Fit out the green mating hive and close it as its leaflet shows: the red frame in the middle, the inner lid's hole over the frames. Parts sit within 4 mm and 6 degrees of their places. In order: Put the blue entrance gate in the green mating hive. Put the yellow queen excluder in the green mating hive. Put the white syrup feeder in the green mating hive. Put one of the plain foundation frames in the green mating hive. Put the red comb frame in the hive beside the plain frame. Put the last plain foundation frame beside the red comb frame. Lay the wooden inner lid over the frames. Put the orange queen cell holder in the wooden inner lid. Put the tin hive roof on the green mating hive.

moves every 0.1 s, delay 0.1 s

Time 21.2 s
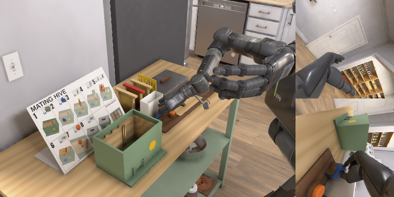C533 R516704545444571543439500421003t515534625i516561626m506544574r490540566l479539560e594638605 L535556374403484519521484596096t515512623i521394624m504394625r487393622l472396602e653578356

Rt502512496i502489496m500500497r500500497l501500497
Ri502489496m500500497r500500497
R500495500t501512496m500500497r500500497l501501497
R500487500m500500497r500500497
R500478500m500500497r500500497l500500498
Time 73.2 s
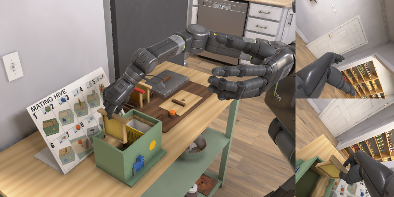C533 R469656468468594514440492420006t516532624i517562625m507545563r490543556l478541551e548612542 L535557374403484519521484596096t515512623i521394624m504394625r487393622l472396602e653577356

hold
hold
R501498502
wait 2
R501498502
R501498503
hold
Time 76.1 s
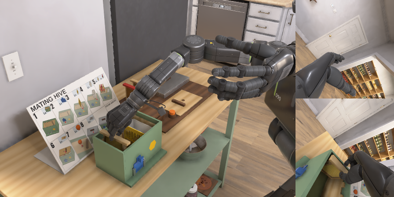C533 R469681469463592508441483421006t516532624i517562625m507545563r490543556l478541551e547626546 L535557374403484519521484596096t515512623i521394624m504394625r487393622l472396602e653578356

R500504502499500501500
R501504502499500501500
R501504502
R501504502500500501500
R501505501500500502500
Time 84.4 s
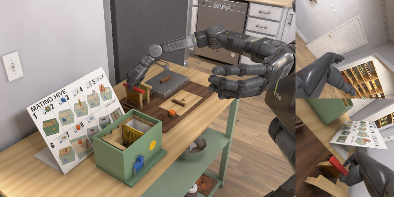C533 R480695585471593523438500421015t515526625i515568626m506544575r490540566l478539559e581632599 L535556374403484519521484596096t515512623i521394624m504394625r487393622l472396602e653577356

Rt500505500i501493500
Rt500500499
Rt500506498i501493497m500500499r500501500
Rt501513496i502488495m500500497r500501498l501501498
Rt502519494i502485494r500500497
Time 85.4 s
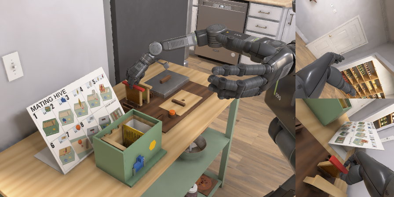C533 R480691585471593523438500421006t515531624i515560625m506544570r490540561l479540556e582630599 L535557375403484519521484596096t515512623i521394624m504394625r487393622l472396602e653577356

R501471481m500500497r500501497l500501498e501486501
R501472468
R501469459m500500497r500501498l500501498
R501468454500500499500
R501467452499499499500t502516495m500500497r499501499l500501498
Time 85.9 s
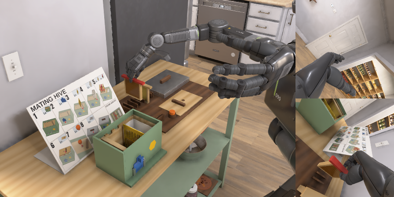C533 R480677574471593523438500421006t515531624i516560625m506544566r490541558l478541553e582624600 L535556375403484519521484596096t515512623i521394624m504394625r487393622l472396602e653578356

R500468452499499499500
R499469451e485482487
R499471450500500499500m500501500r500501499
R499472449500499499500
R499476448
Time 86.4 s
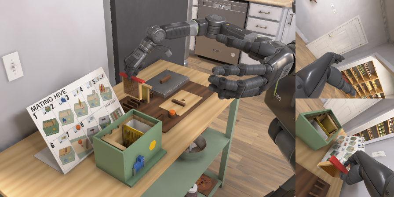C533 R480661550472593522439500421006t515531624i516560625m506544563r490542556l478542551e576617594 L535556374403484519521484596096t515512623i521394624m504394625r487393622l472396602e653578356

R498479447499499499500
R497482445
R496486445e477485470
R495490444e478486468
R495493444e478488465
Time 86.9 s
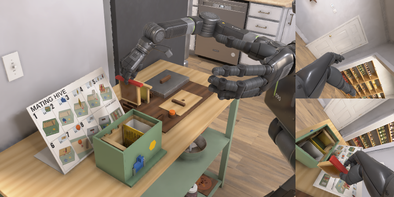C533 R479652522473594521440501420007t515531624i515560625m506545563r490543556l478542551e565610582 L535557374403484519521484596096t515512623i521394624m504394625r487393622l472396602e653578356

R495498444499499500500e478493463
R495501445
R495504445
R494507445
R495509451500499501500
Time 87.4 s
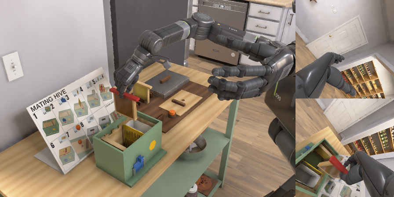C533 R477651494473594520440500420007t515531624i515560625m506545563r490543556l478542551e554607562 L535557374403484519521484596096t515512623i521394624m504394625r487393622l472396602e653578356

R496510461e489502466
R498507474
R500503489
hold
hold
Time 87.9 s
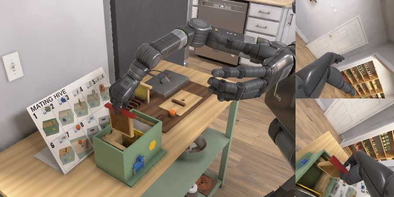C533 R475656475473594521441501419007t515531624i515560625m506545563r490543556l478542551e550608547 L535557373403484519521484596096t515512623i521394624m504394625r487393622l472396602e653578356

hold
hold
hold
hold
hold
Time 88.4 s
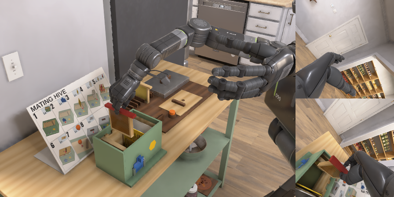C533 R475656476473594520441500419007t515531624i515560625m506545563r490543556l478542551e550608548 L535557374403484519521484596096t515512623i521394624m504394625r487393622l472396602e653578356

hold
hold
hold
R501499503
R501498504
hold
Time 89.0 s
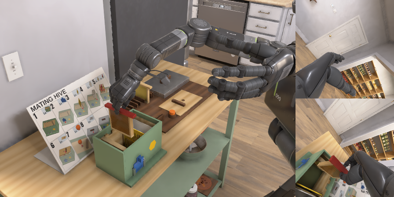C533 R475656476473594520441500419007t515531624i515560625m506545563r490543556l478542551e550608548 L535557374403484519521484596096t515512623i521394624m504394625r487393622l472396602e653578356

hold
hold
R503508502498501500500
R504519503497501501500
R503529504
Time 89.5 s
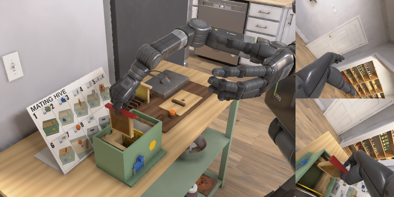C533 R475658477473594519440499420007t515531624i515560625m506545563r490543556l478542551e550609549 L535557374403484519521484596096t515512623i521394624m504394625r487393622l472396602e653578356

R501533503
R501536502e497514499
R501536501
R501530500
R501525501
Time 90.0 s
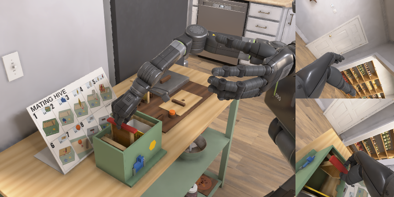C533 R475675477472594518440498420007t515531624i515560625m506545563r490543556l478542551e549616550 L535557374403484519521484596096t515512623i521394624m504394625r487393622l472396602e653577356

R501513501
hold
hold
hold
hold
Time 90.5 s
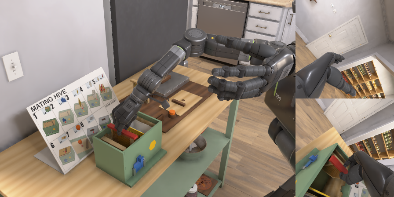C533 R476681477472594518440498420007t515531624i515560625m506545563r490543556l478542551e548620550 L535557374403484519521484596096t515512623i521394624m504394625r487393622l472396602e653578356

hold
hold
R501500501
R500502500
R499504500
R499504501
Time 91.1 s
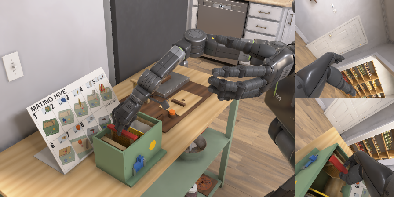C533 R475681477472594518440498420007t515531624i515560625m506545563r490543556l478542551e548620550 L535557374403484519521484596096t515512623i521394624m504394625r487393622l472396602e653578356

R500504501
R501504501
R501505501
R501505501
R502505501501500501500
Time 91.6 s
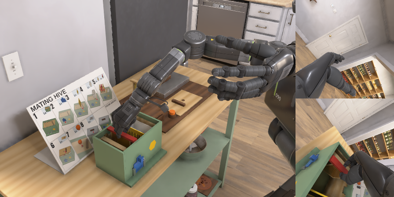C533 R475684477472594518440498420007t515531624i515560625m506545563r490543556l478542551e548622549 L535557374403484519521484596096t515512623i521394624m504394625r487393622l472396602e653578356

R502504501
R502504501501500501500
R501505501501500502500
R501505501
R501505501
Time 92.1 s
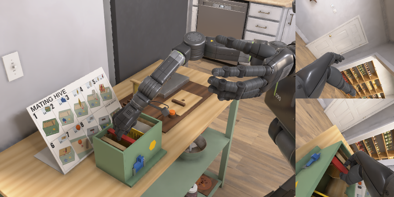C533 R475688477470593520440498420007t515531624i515560625m506545563r490543556l478542551e548623549 L535557374403484519521484596096t515512623i521394624m504394625r487393622l472396602e653578356

R501504501
R501504501
R501504501e500500499
R501505501e500501499
R501503501e500500499
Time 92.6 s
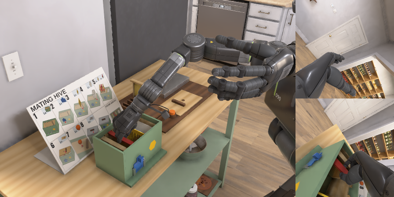C533 R475691477470593520440498420007t515531624i515560625m506545563r490543556l478542551e548624548 L535557374403484519521484596096t515512623i521394624m504394625r487393622l472396602e653578356

hold
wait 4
R501500502t501508498i501492498
Rt501500500i500499500
Rt500499500i500501500
Rt500498500i500501500
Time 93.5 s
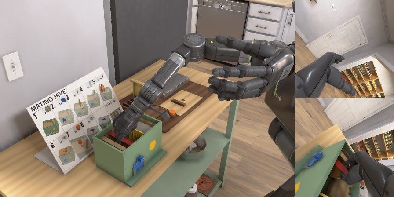C533 R475691477470593520440498420008t515530624i515562626m506545563r490543556l478542551e548624548 L535557374403484519521484596096t515512623i521394624m504394625r487393622l472396602e653577356

Rt500498500i500502500
Rt500498500
hold
Rt500501500i499502500
Rt500501500i499503499
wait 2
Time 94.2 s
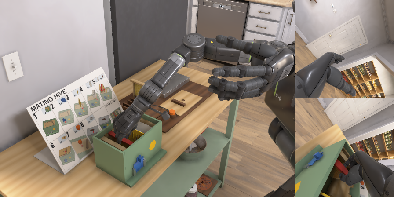C533 R475691477470593520440498420010t515528624i515562625m506545563r490543556l478542551e548625548 L535557374403484519521484596096t515512623i521394624m504394625r487393622l472396602e653577356

Ri499504501
R500492500
R500481500i499504501
R500472501i500503500m500500501r500500501l500500501
R501471505i500501500r500499501l500499501
R503475515t500499500i500499500m500500502r500497503l500500503
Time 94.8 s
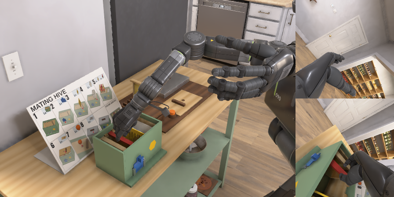C533 R475686477470593520440498420013t515528624i515567625m506545563r490543556l478542551e548622549 L535557374403484519521484596096t515512623i521394624m504394625r487393622l472396602e653577356

R505479531i500499500m500499504r500498506l500499504e509488527
R507484546500500499500m500499508l501498506e513487536
R508487554l501498504
R507488557501500498500m500501504r500500502l500500502
R507491558m500500502r500500502l500500501
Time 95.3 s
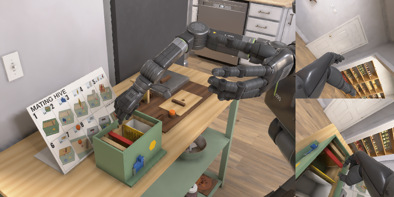C533 R477676493470593520440498420013t515528624i515567625m507544571r490540563l478540557e553616563 L535557374403484519521484596096t515512623i521394624m504394625r487393622l472396602e653577356

R506494557501500497500m500500502r500500502
R506498558r500500502l501499502
R507500558501501498500l501500501e522503531
R507503557501501498500m500500501l501500501e524502529
R506504556e523504526
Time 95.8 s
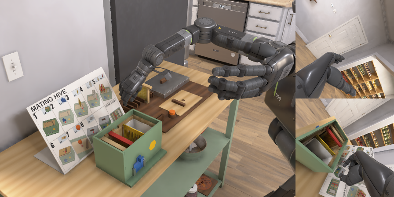C533 R480674522473594522440501420013t515528624i515567625m507544573r490540566l479539559e564617582 L535557374403484519521484596096t515512623i521394624m504394625r487393622l472396602e653578356

R506508557e524508525
R506508556
R508510556
R508510557500501501500
R508511556500501502500
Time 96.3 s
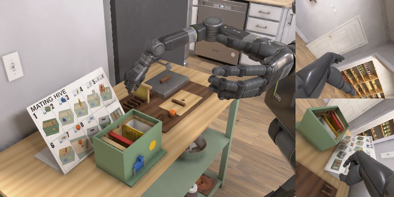C533 R482678551475594522440502420013t515528624i515567625m507544574r490540566l479540560e576621595 L535557374403484519521484596096t515512623i521394624m504394625r487393622l472396602e653578356

R508512556
R509512555501500502500e519507513
R510512555e519505511
R510511554500501502500e517504510
R509511550
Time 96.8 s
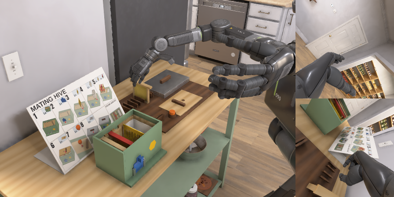C533 R486684579472593523439501421013t515528624i515567625m507544574r490540566l479540560e587626603 L535556375403484519521484596096t515512623i521394624m504394625r487393622l472396602e653578356

R508509541
R506505527
R503502512
hold
hold
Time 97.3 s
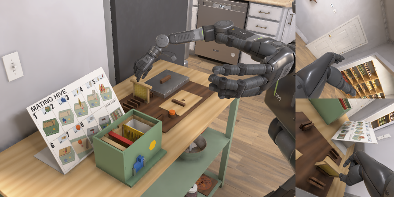C533 R489688597471593522438500421013t515528624i515567625m507544574r490540566l479540560e591628605 L535556375403484519521484596096t515512623i521394624m504394625r487393622l472396602e653578356

hold
hold
hold
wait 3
R499499498
R499499497
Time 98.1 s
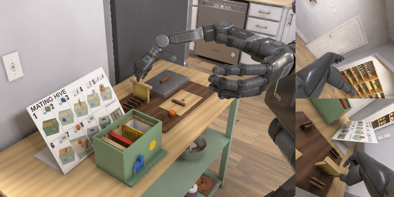C533 R489688597471593523438500421013t515528624i515567625m507544574r490540566l479540560e591628605 L535556375403484519521484596096t515512623i521394624m504394625r487393622l472396602e653578356

hold
hold
R500500499t500498500i500501500
R500506499t500497500i500503500
R500512498501500500500
R499516498
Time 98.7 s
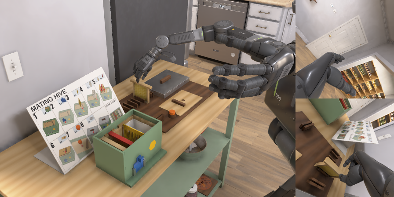C533 R489689596471593523438500421015t515526624i515568625m507544574r490540566l479540560e591628605 L535556375403484519521484596096t515512623i521394624m504394625r487393622l472396602e653578356

R499515499
R500509500
hold
hold
hold
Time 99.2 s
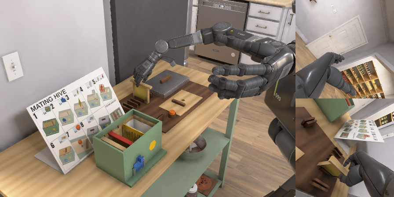C533 R489695596471593523438501421017t515525624i515569625m507544574r490540566l479540560e590630604 L535556375403484519521484596096t515512623i521394624m504394625r487393622l472396602e653578356

R500499499t500505500i500495500
hold
Ri500495500
Rt500504500i500495500
Ri500495500
Rt500501500i501495500
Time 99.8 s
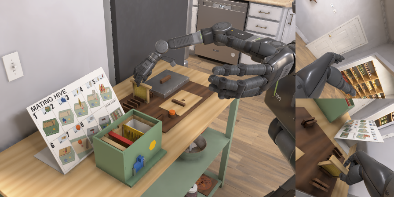C533 R489695596471593523438501421009t515530624i515564625m507544574r490540566l479540560e590630604 L535556375403484519521484596096t515512623i521394624m504394625r487393622l472396602e653578356

Rt501504499i501495499m500500499l500500499
Rt501511497i502490496m500500497r500500497l500500497
Rt501517494i502485494
Rt501516495m500500497r500500497l501500497
R500494499t501516495i502485495m500500497r500500497
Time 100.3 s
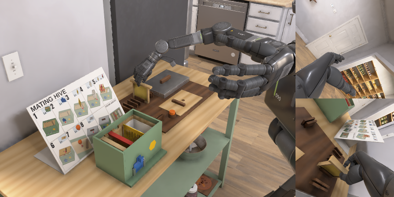C533 R489695596471593523438501421006t515531624i516561625m507544572r490540563l479540557e590630604 L535556375403484519521484596096t515512623i521394624m504394625r487393622l472396602e653578356

R500485499t502516495m500500497l500500498
R500477499m500500497r500500497l500500498
R500471499
R500471492m500500497r500501497l500501498
R499475479
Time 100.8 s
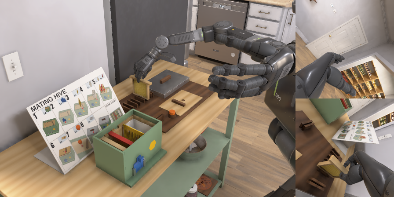C533 R489688596471593523438500421006t515531624i515561625m507544568r490540559l479540554e591628605 L535556375403484519521484596096t515512623i521394624m504394625r487393622l472396602e653578356

R497477465m500500497l500501498
R496476455500499499500e493489496 Le500499500
R495473450m500501498r500501499l500501499e490487494
R495471448
R496471449
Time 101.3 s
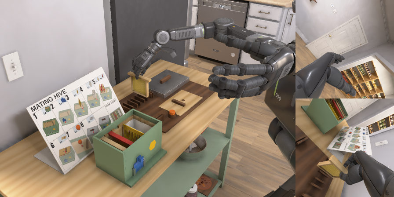C533 R487675579471593523439501421006t515531624i515561625m507545564r490541557l478541552e589623604 L535556375403484519521484596096t515512623i521394624m504394625r487393622l472396602e653577356

R496471448500499499500r499501499l500500499
R496472449
R495473447e479483484
R496476448500500499500
R496477447
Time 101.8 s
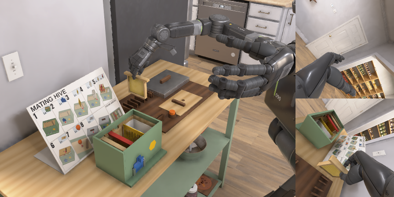C533 R486662553472593523440502420007t515531624i515561625m507545563r490542556l478542551e580617598 L535556374403484519521484596096t515512623i521394624m504394625r487393622l472396602e653578356

R496480446499499499500
R495482444
R496487444
R496490443e476485469
R496494444499499500500
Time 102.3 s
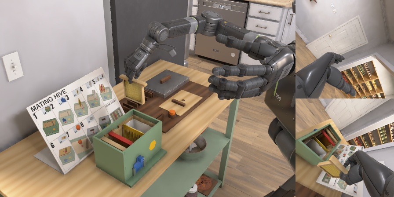C533 R484652525473594522440502420007t515531624i515561625m507545563r490542556l478542551e568611585 L535557374403484519521484596096t515512623i521394624m504394625r487393622l472396602e653578356

R495497443
R496502443
R496505444e478496460
R496508449499500500500e482496462
R497509459
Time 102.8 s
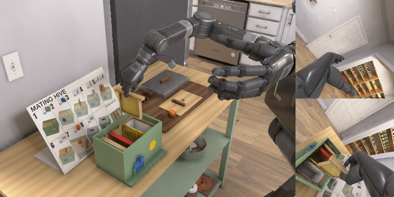C533 R482652496474594521441502419007t515531624i515561625m507545563r490542556l478542551e556607567 L535557374403484519521484596096t515512623i521394624m504394625r487393622l472396602e653577356

R499508474
R500503489
hold
hold
R501499502
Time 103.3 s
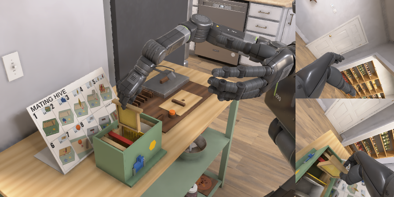C533 R481655484474594521441501419007t515531624i515561625m507545563r490542556l478542551e552607557 L535557374403484519521484596096t515512623i521394624m504394625r487393622l472396602e653577356

hold
hold
hold
hold
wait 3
R502499503
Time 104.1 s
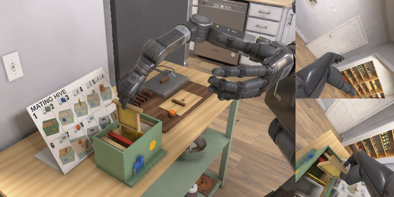C533 R481656484473594520441501419007t515531624i515561625m507545563r490542556l478542551e553607557 L535557374403484519521484596096t515512623i521394624m504394625r487393622l472396602e653578356

R502499504
hold
hold
hold
R501508502499500501500
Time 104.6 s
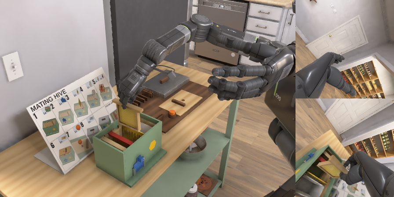C533 R481656485473594520441501419007t515531624i515561625m507545563r490542556l478542551e553607558 L535557374403484519521484596096t515512623i521394624m504394625r487393622l472396602e653578356

R501519503497500501500
R502530503
R501533502
R501536502
R500536501e497513498
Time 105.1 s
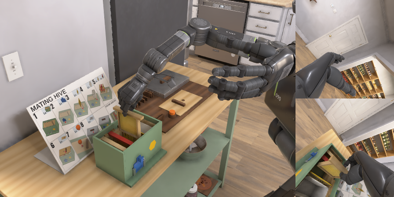C533 R481666485473595518441498419007t515531624i515561625m507545563r490542556l478542551e552612560 L535557374403484519521484596096t515512623i521394624m504394625r487393622l472396602e653578356

R501532501
R501525501
R501514501
R501504501
hold
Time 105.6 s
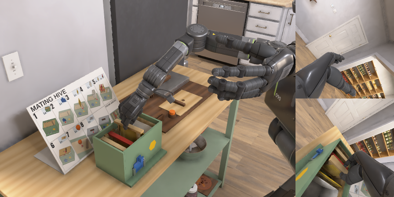C533 R481681485473595518441498419007t515531624i515561625m507545563r490542556l478542551e551618559 L535557374403484519521484596096t515512623i521394624m504394625r487393622l472396602e653577356

hold
hold
hold
hold
R500500501
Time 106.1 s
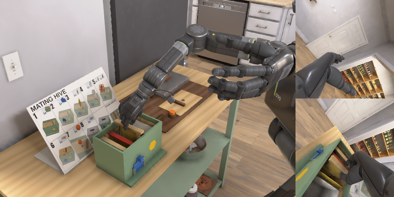C533 R481681485473595518441498419007t515531624i515561625m507545563r490542556l478542551e551618559 L535557374403484519521484596096t515512623i521394624m504394625r487393622l472396602e653577356

R500502500
R501504500
R501504501
R500504502
R500504502500500501500
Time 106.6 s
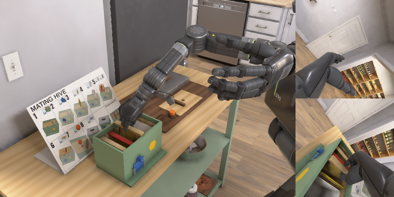C533 R481683485473595518441498419007t515531624i515561625m507545563r490542556l478542551e551619559 L535557374403484519521484596096t515512623i521394624m504394625r487393622l472396602e653577356

R501505501
R502505500500500501500
R501505500501500501500
R501505500501500502500
R501505501501500502500
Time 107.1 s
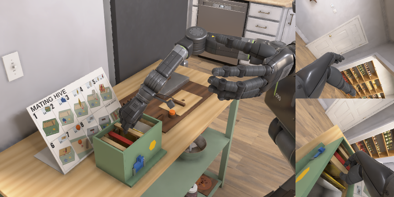C533 R481686485471594519441498419007t515531624i515561625m507545563r490542556l478542551e551621559 L535557374403484519521484596096t515512623i521394624m504394625r487393622l472396602e653577356

R502504501
R501504501501500501500
R501504501
R501505501
R501505501
